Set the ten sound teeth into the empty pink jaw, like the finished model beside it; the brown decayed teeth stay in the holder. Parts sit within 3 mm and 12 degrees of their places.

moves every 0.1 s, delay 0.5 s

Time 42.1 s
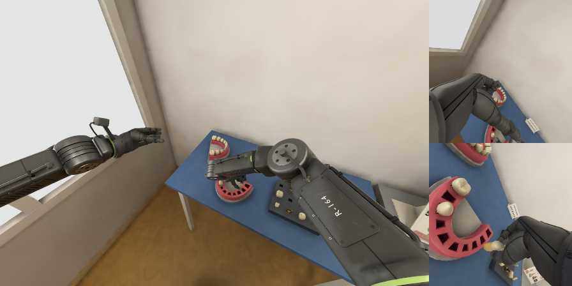C542 R529657348539588473556500583010t513524605i513555605m506538553r491536547l482535542e546569305 L454579344591526532539471413081t513510603i518411604m503411605r489410602l476412586e373564253

R501515499502500501500e499519497
R501517500e500523495
R501519499501500501500e501524494
R501518499e499523494
R501516498e498520494
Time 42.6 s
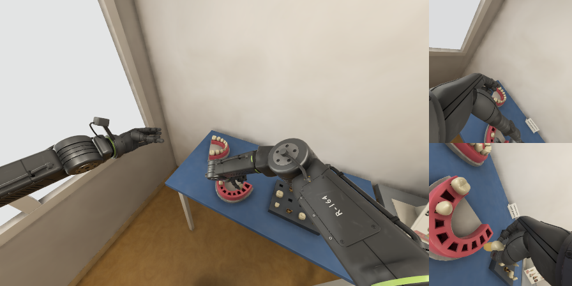C542 R529658348539588473556500583010t513524605i513555605m506538553r491536547l482535542e546569305 L454579344591526532539471413081t513510603i518411604m503411605r489410602l476412586e373564254

R501514498e497518494
R501512499e497516494
R501510499e497514495
R501507499
R501504499
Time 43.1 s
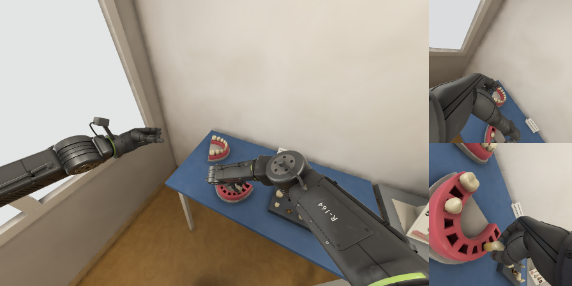C542 R529665348538589474556500583010t513524605i513555605m506538553r491536547l482535542e546577303 L454579344591526532539471413081t513510603i518411604m503411605r489410602l476412586e373564253

hold
hold
hold
R501498498t500506498i501493498
R501497498t500502500i500498500
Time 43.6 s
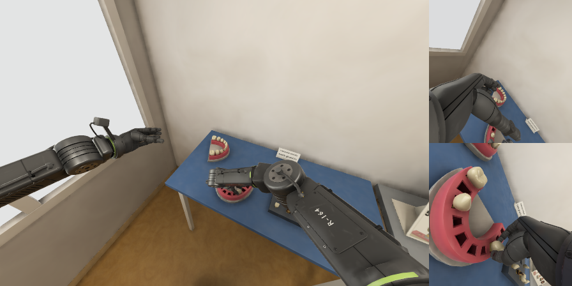C542 R529670348538589474556500583010t513524605i513555605m506538553r491536547l482535542e546583301 L454579344591526532539471413081t513510603i518411604m503411605r489410602l476412586e373564254

Rt500499500i500501500
R501497499t500499500i500502500
Rt500498500i500502500
Rt500498500i500502500
Rt500494500i500505500m500500501r500499501l500499501
Rt500494500m500499505r500498503l501497502
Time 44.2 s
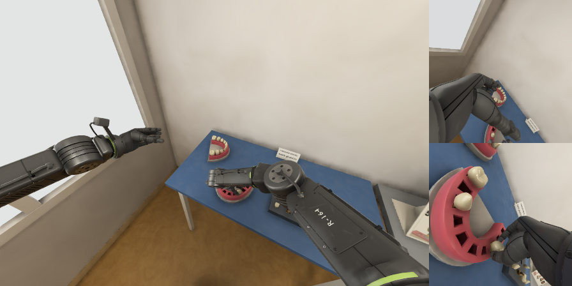C542 R529670348538589475556500583011t512523605i512556605m506538553r491536547l482535542e546583301 L454579344591526532539471413081t513510603i518411604m503411605r489410602l476412586e373564254

Rm500498506r500499505l500499503
Rm500499506r500499504l500500504
R501498499t500498500i500501500m500500505l500500504
R501490499t500498500i500502500r500500502e499490504
R502481498r500500502e503479507
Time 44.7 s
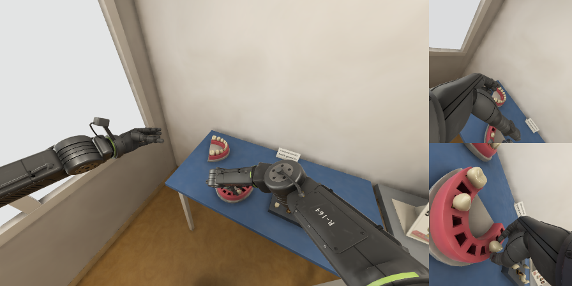C542 R529670348538589475556500583018t512519605i512561605m506538553r492535547l482535543e546583301 L454579344591526532539471413081t513510603i518411604m503411605r489410602l476412586e373564254

R511474495l500500501e513468510
R523474491500499499500r500500502l500500501e522466510
R538479486499499498500e534469507
R549487482498498498500e539475504
R557494480497497497500r500500501l501500501
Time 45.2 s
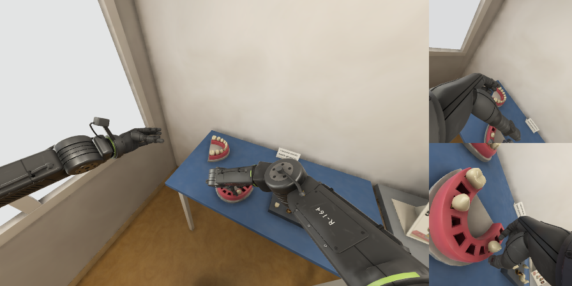C542 R529668348538589475556500583023t512515605i512564605m506536562r492534553l482533548e546582301 L454579344591526532539471413081t513510603i518411604m503411605r489410602l476412586e373564254

R560498479497496497500
R560501479497495496500
R559504479498495496500e537491493
R553510481498496496500e528496493
R545516484498497497500
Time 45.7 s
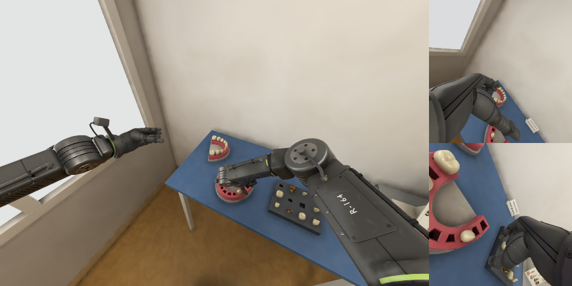C542 R542660344540588475554499584024t512514605i512564605m506536562r492534555l482533549e557569305 L454579344591526532539471413081t513510603i518411604m503411605r489410602l476412586e373564254

R531519488498498498500
R520519492
R509513496
hold
hold
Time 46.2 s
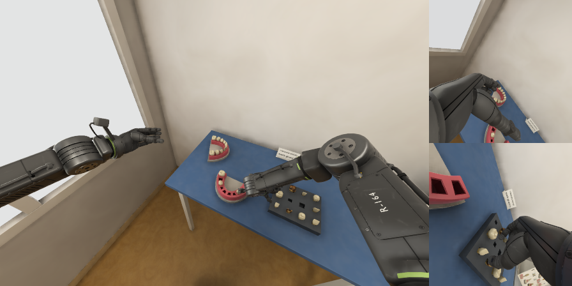C542 R566662336546585475548499587024t512514605i512564605m506536562r492534556l482533550e574564303 L454579344591526532539471413081t513510603i518411604m503411605r489410602l476412586e373564253

hold
hold
hold
R501507499t500505500i500495500
R501514500
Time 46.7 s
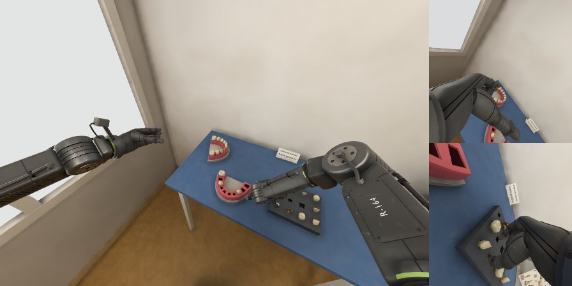C542 R573668333548584474547500588024t512514605i512564605m506536562r492534556l482533550e577568301 L454579344591526532539471413081t513510603i518411604m503411605r489410602l476412586e373564253

R501518500500499499500t500506500i500495500e499521496
R501517499t500505500i500495500e501521495
R501513498t500505500i500495500
R501509499t500505500i500495500
R501505499t500505500i500495500
Rt500505500i500495500
Rt500505500i500495500
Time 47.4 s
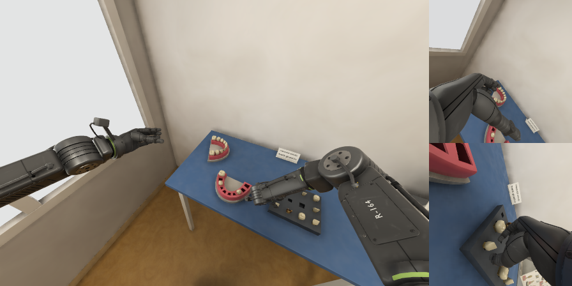C542 R573672334548584474547500588016t512519605i512559605m506536562r492534556l482533550e577571301 L454579344591526532539471413081t513510603i518411604m503411605r489410602l476412586e373564253

Rt500505500i500495500
Rt501504499i501496499
Rt501508497i501492497m500500498r500500498l500500499
Rt502510496i502491496m500500497l500500498
R501499499t501511497i502490497r500500497
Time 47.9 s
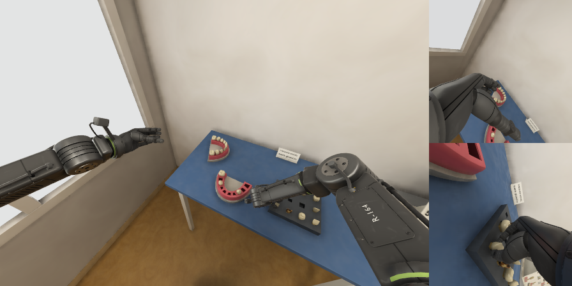C542 R573675334549584475547500589005t512527605i513552606m506536562r492534556l482533550e577576300 L454579344591526532539471413081t513510603i518411604m503411605r489410602l476412586e373564254

R501492499m500500497l500500498
R500484499r500500498l501500498
R500477499t501508497i501491497m500500497r500500498
R500473499500499500500t501505498i500494498r500500498l500500498
R499474499500495500500r500501498
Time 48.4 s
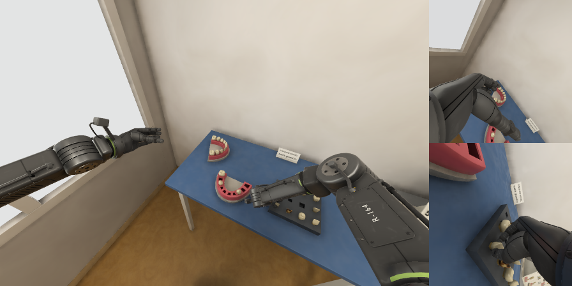C542 R573675334549584475546500589003t512528604i513550605m506537560r492534554l482533549e577576300 L454579344591526532539471413081t513510603i518411604m503411605r489410602l476412586e373564254

R496476500500490500500l500501499e507477501
R492478501500484500500i501495499m500500501r500501500e503477502
R489479502500480500500e502477502
R485480502500477500500
R482482503500476500500
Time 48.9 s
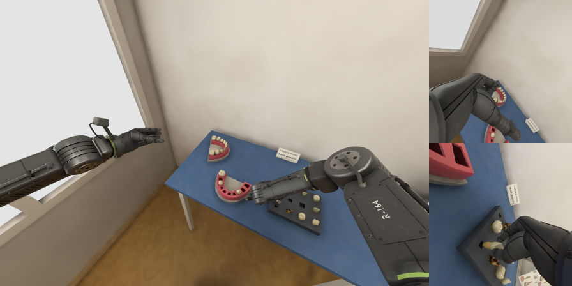C542 R573668334549584475546499589003t513528604i513550605m506537556r492534551l482533546e579571300 L454579344591526532539471413081t513510603i518411604m503411605r489410602l476412586e373564253

R479485504500475500500e503489499
R477488504500476500500e509497496
R475492505500475500500e515505493
R475495505500476500500e518512491
R475497506500475500500t500507499i501492498e516515491
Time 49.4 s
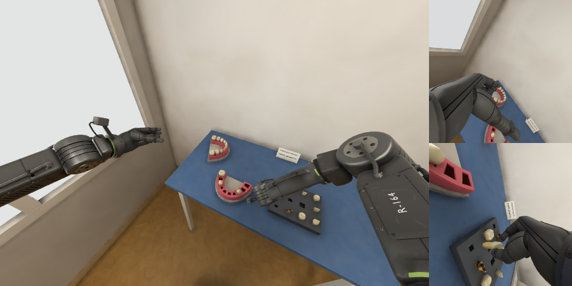C542 R569658335554584489521499598003t513528604i513551606m506537557r492535550l482534545e582560301 L454578344591526532539471413081t513510603i518411604m503411605r489410602l476412586e373564254

R475499506501476501500t500508498i501491497m500500499r500500499e517516490
R475499506501475501500t500509498i501491497r500501499e515516490
R476500506501475501500t501510497i502490496m500500498r500501498l500500499e516516489
R476500506500475500500t501510497m500500498l500500498e514517489
R476500506500475500500r499501498e513518489
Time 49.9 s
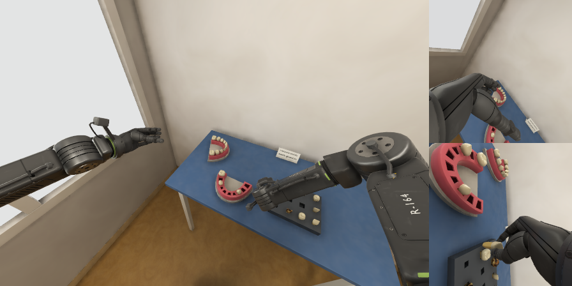C542 R558654338555583508485500599003t513528604i513551606m506537557r492535550l482534545e586559299 L454579344591526532539471413081t513510603i518411604m503411605r489410602l476412586e373564254

R476500506501476500500m500501498l500501499e511516490
R476500506501476501500e508513492
R475500507501475501500e505511494
R475499507500475501500e502507497
R476500507500475500500
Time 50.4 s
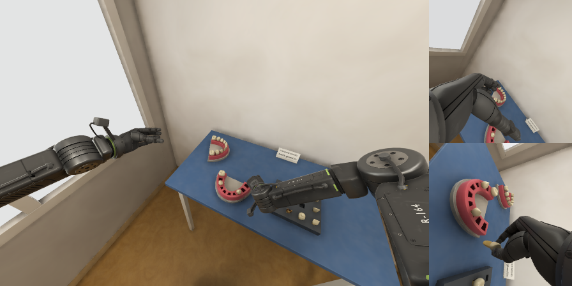C542 R547654342548583528450500587001t513529605i514549605m506537555r492536548l482534544e592566295 L454579344591526532539471413081t513510603i518411604m503411605r489410602l476412586e373564254

R476499507500475501500
R476500507500475501500
R475499507500475501500
R476500506500476500500
R476500507501476500500
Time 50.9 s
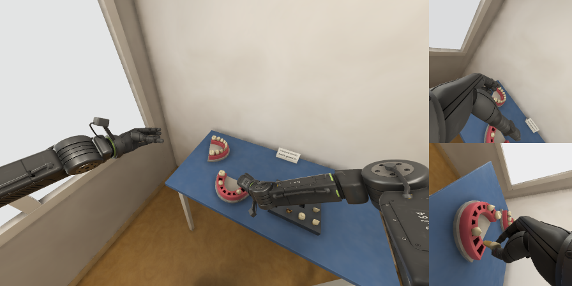C542 R535654346535583543423499563002t513529605i514549605m506538553r491536547l482535543e595571292 L454579344591526532539471413081t513510603i518411604m503411605r489410602l476412586e373564254

R477500506501476501500
R479500506500475501500
R481501506500475500500
R483501506500475500500
R485501505500476500500
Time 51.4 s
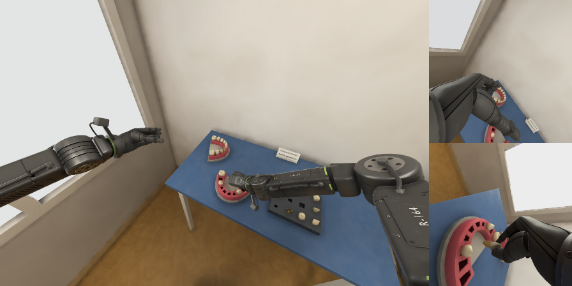C542 R524654349517583553405499531002t513529605i514549605m506538553r491536547l482535543e592570294 L454579344591526532539471413081t513510603i518411604m503411605r489410602l476412586e373564254

R487501504500476500500t502510497r500500499
R490502503500477500500
R492503502500480501500e487511503
R494503501500485501500e491514501
R496503501500490501500e493512500
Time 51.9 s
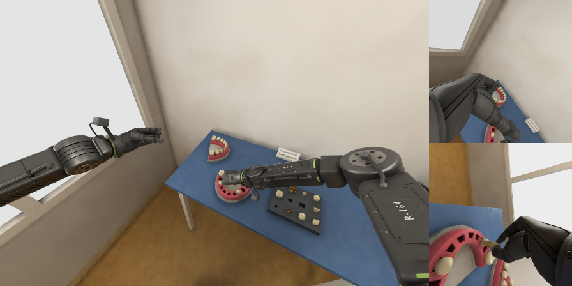C542 R514655352496583556400499495002t513529605i514549605m506538553r491536547l482535543e585569298 L454579344591526532539471413081t513510603i518411604m503411605r489410602l476412586e373564254

Rt501508498i500493498
Rt502505499i500496499m500500501r500500501l500499501
Rt501505499m500499502r500499502
Rm499499503r500499503l501499502
hold
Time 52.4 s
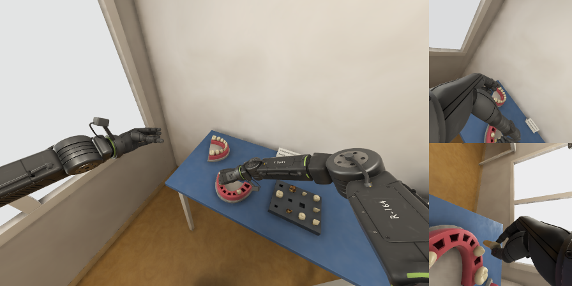C542 R510656354480583552406499466002t513529605i514549605m506538553r491536547l482535543e579571300 L454579344591526532539471413081t513510603i518411604m503411605r489410602l476412586e373564253

R501499499501499499500
R501499499502498496500
R500498498504496492500
R499498498507494487500
R498498497508493483500
R499498497509493483500
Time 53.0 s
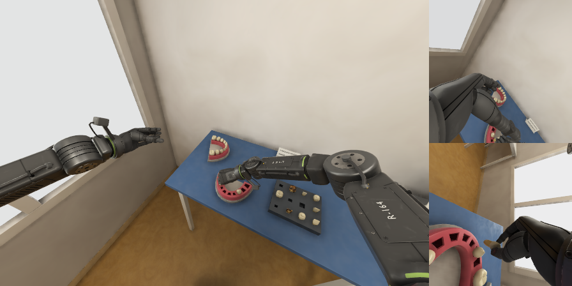C542 R509656354478583551407498463002t514529605i513550605m505537556r491535550l482534545e578573300 L454579344591526532539471413081t513510603i518411604m503411605r489410602l476412586e373564253

R499498497507495486500
R500499497505497492500t499505499
R501499498502498496500m500500501l500500501
R501499498t499505498
Rt500505498
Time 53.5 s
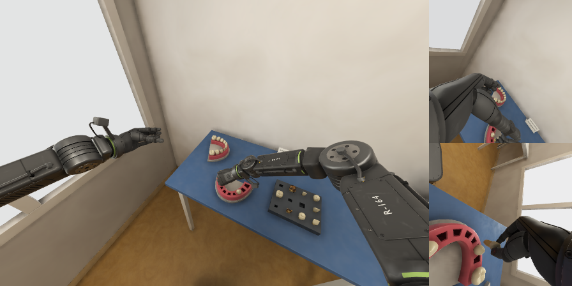C542 R509656354485582556410513457002t514529605i513550605m505537556r491535550l482534545e574566303 L454579344591526532539471413081t513510603i518411604m503411605r489410602l476412586e373564253

hold
R501500499
R501505499500502501500
R501510499499503502500
R501515499499503502500
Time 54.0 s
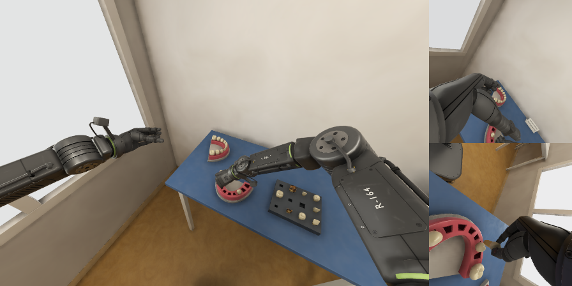C542 R509656354493579561415527454002t513529605i513550605m505537557r491535550l482534546e568560305 L454579344591526532539471413081t513510603i518411604m503411605r489410602l476412586e373564254

R501518499499502502500
R500518499500501502500
R500518499
R501516499
R501515498
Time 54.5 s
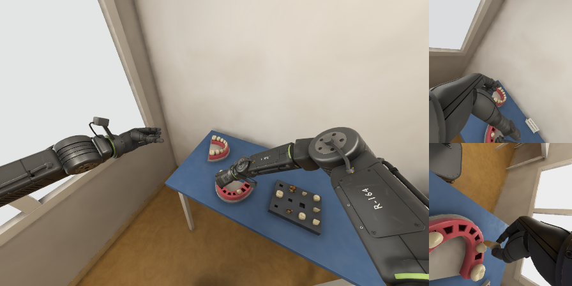C542 R509657354493579560415527455002t513529604i513550605m505537557r491535550l482534546e568561305 L454579344591526532539471413081t513510603i518411604m503411605r489410602l476412586e373564253

R501512498
R501509498
R501506499
R501504499
hold
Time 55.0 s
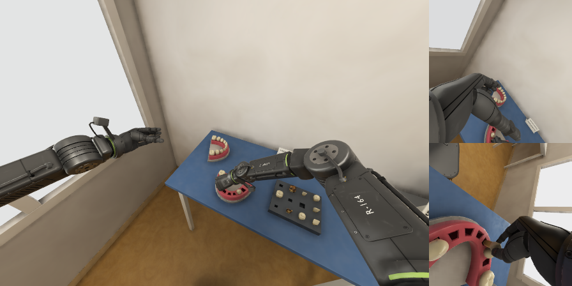C542 R508665354492580560413524456002t513529604i513550605m505537557r491535550l482534546e568570304 L454579344591526532539471413081t513510603i518411604m503411605r489410602l476412586e373564253

hold
hold
R501497499t500503499i500496499
R501495499t500501500i500499500
Rt500499500i500501500
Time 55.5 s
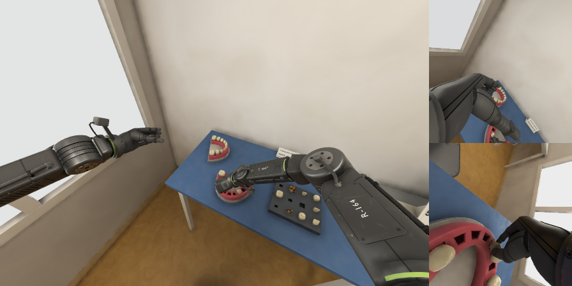C542 R508669354492580560413524457002t513529604i513550605m505537557r491535550l482534546e567574303 L454579344591526532539471413081t513510603i518411604m503411605r489410602l476412586e373564253

Rt500499500i500501500
Rt500498500i500502500
Rt500497500i500503500
Rt500494500i500506500m500500502r500500501l500500501
Rt500494500i499506500m500499503r500500502l500499502
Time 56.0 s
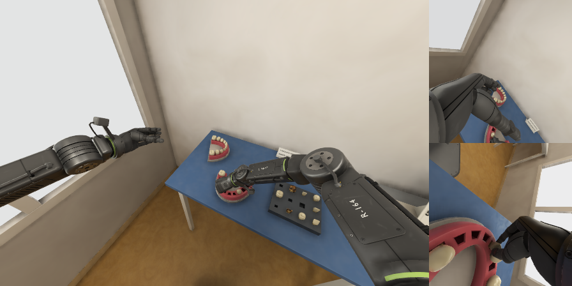C542 R508669354492580560413524457003t513528605i513550606m505537557r491535550l482534546e567574303 L454579344591526532539471413081t513510603i518411604m503411605r489410602l476412586e373564253

Rm500499503l501499502
Rm500500502r500500502l501499502
Rm500500502l501499502
Rr500500502
Rm500501502l500500501
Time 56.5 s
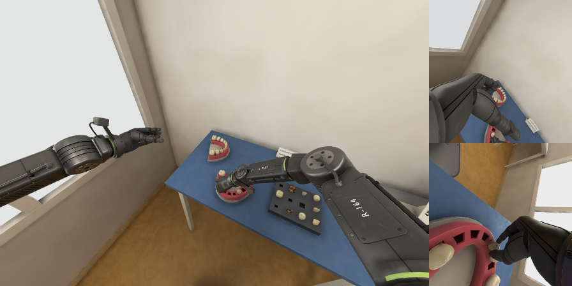C542 R508669354492580560413524457008t513525605i513554606m505537557r491535551l482534546e567573303 L454579344591526532539471413081t513510603i518411604m503411605r489410602l476412586e373564253

Rm500501501
Rr500499501
hold
R501498498t500499500
R501491498t500494500i500506500
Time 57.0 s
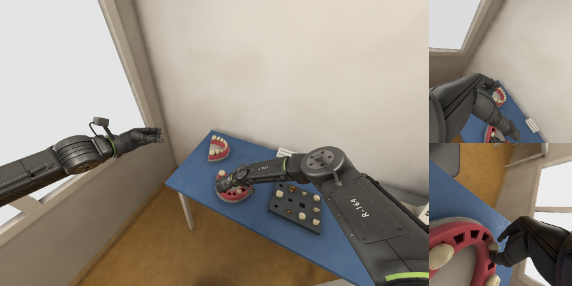C542 R508669354492580560413524457014t513520605i512559606m505536561r491535553l482532549e567573303 L454579344591526532539471413081t513510603i518411604m503411605r489410602l476412586e373564253

R502482498t500491500i500509500
R512476496500502500500
R526475493500504501500
R543481488500506502500
R555488486500509503500
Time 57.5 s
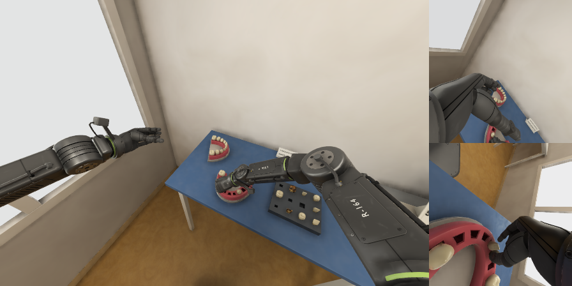C542 R508669354492580560413524457015t512520605i512559606m505537562r491534555l482533550e567573303 L454579344591526532539471413081t513510603i518411604m503411605r489410602l476412586e373564253

R563494483501512504500
R566498482501515505500
R566500482501517505500
R566500482501518505500
R566500482502518505500
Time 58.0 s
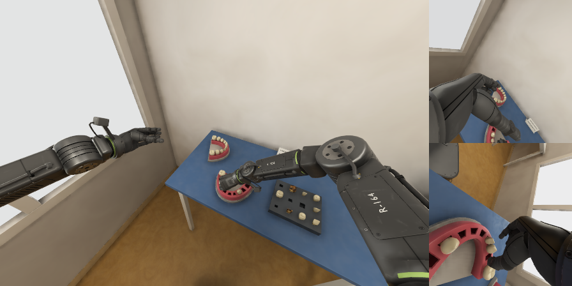C542 R516660352494579560411524460028t512512605i512567606m505537562r491534555l482533550e575564302 L454579344591526532539471413081t513510603i518411604m503411605r489410602l476412586e373564253

R567500482502518505500
R567500482503518505500
R567500483503518504500
R566500482503518504500
R566500482503519504500
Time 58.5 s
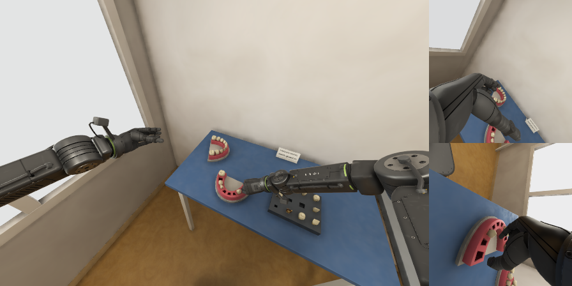C542 R543659345502578562404518480028t512511605i512568606m505537562r491534555l482533550e600565289 L454579344591526532539471413081t513510603i518411604m503411605r489410602l476412586e373564253

R566500482504519504500
R566500482504518504500
R567501482504518503500
R566502483504517503500
R561507484504516502500
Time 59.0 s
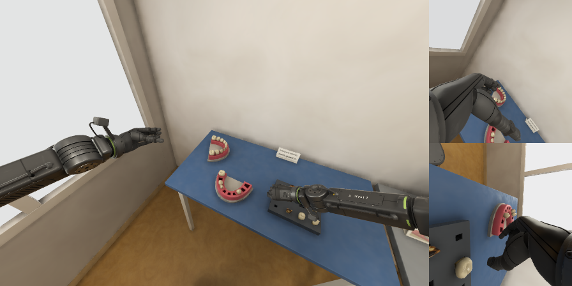C542 R571659338513577563401511507028t512511605i512568606m505537562r491534555l482533550e618570266 L454579344591526532539471413081t513510603i518411604m503411605r489410602l476412586e373564254

R554513486504513502500
R540518489503510501500
R526521492502507501500
R513516496
R504509498501502500500
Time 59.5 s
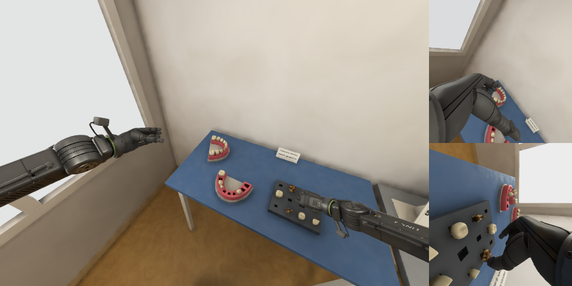C542 R600660331525575561406504534028t512511605i512568606m505537562r491534555l482533550e625576244 L454579344591526532539471413081t513510603i518411604m503411605r489410602l476412586e373564254

hold
hold
hold
hold
hold
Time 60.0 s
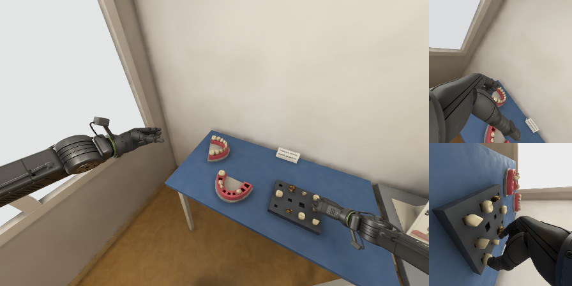C542 R617667327532574560412500547028t512511605i512568606m505537562r491534555l482533550e623583236 L454579344591526532539471413081t513510603i518411604m503411605r489410602l476412586e372564254

hold
R498499499
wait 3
R500507500t500503500i500498500
R500514500t500506500i500494500
R499519501
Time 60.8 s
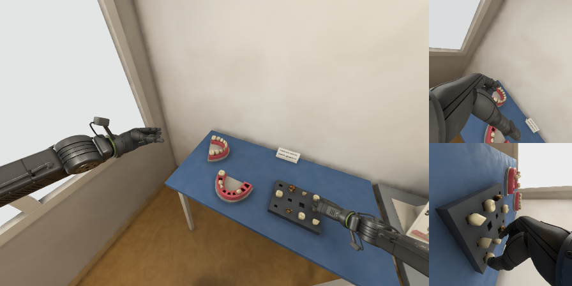C542 R617667327532573560412500547028t512511605i512568606m505537562r491534555l482533550e623584236 L454579344591526532539471413081t513510603i518411604m503411605r489410602l476412586e373564254

R499518500t500505500i500494500
R500514500t500505500i500493500
R500509499i500493500
Rt500504500i500493500
R500501499t500505500i500493500
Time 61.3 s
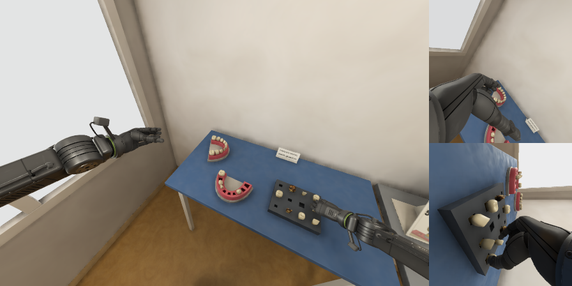C542 R617670327532573560412500547023t512515605i512564606m505537562r491534555l482533550e622586237 L454579344591526532539471413081t513510603i518411604m503411605r489410602l476412586e373564254

R500500499t500505500i501493500
Rt500501500i501496499
Rt500506498i501492497m500500499r500500499
Rt501510497i502489496m500500497r500500497l501500498
hold
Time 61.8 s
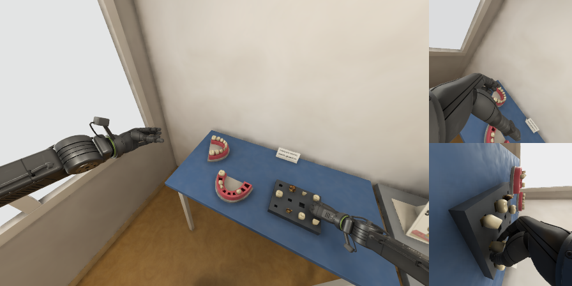C542 R617675328532573560412500547012t513521605i513555606m505537562r491534555l482533550e620591238 L454579344591526532539471413081t513510603i518411604m503411605r489410602l476412586e373564254

Rm500500497l501500498
Rt501509498i501490497m500500497r500500498l501500498
Rr500500498
hold
Rm500500497r500500498l500500498
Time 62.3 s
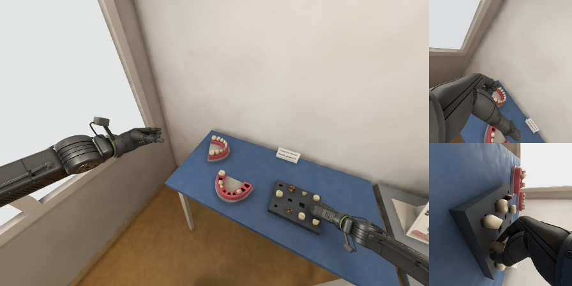C542 R617675328532573560412500547009t513523604i513552606m505537561r492534553l482533549e620591238 L454579344591526532539471413081t513510603i518411604m503411605r489410602l476412586e373564254

hold
hold
R500492498m500500498r500501498l500501499
R500483498
R499471499
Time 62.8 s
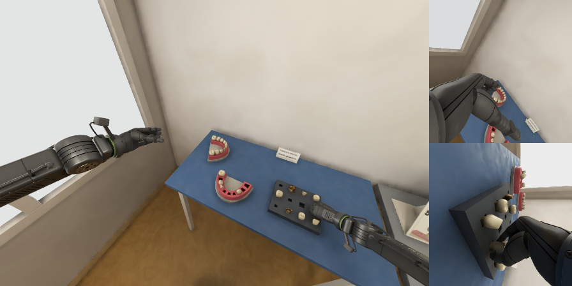C542 R617675328532573560412500547009t513523605i513552606m505537557r492534551l483533546e620591238 L454579344591526532539471413081t513510603i518411604m503411605r489410602l476412586e373564254

R495463500
R484457502500499500500m500501499r500501499l500501499
R470457504500498500500
R454465507500497500500
R443477510501496501500
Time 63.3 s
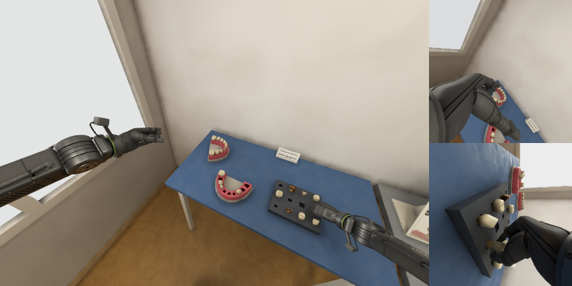C542 R617672327532573560412500547009t513523605i513552606m505537554r492535548l482534544e621590237 L454579344591526532539471413081t513510603i518411604m503411605r489410602l476412586e373564254

R437488511501496501500
R434495511500495501500
R433498511500495500500
R433499511500494500500
R433499511500494500500
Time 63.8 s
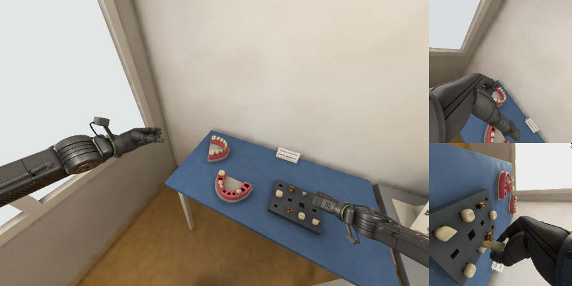C542 R606656329532573560411501546010t513523605i513552606m505538553r492535547l482535543e626577237 L454579344591526532539471413081t513510603i518411604m503411605r489410602l476412586e373564254

R433499511500495501500
R433499511500495501500
R433499511500495500500
R433499511500494500500
R433499511500494500500e470519537
